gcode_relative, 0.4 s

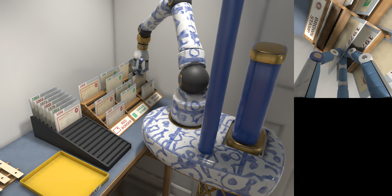R 482 -316 157, 10 2 -99, 99 0 10, 0, tips 0 -10 146, 5 3 147, -6 4 146. Base. Camera -192 815 704, 42 -77 -47, -87 -49 3

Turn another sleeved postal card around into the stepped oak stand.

G91 G1 X0.8 Y-0.8 Z-8.3 A-0.1 B-4.3 C0.1 S0.0
